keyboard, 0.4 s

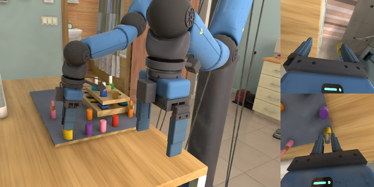R -207 345 671, -14 99 -7, 45 0 -90, 27. L 49 224 407, 0 100 0, 53 0 -85, 94. Base. Camera 409, 2 32 95, 100 -7 0

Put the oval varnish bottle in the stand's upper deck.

R> f1 x16
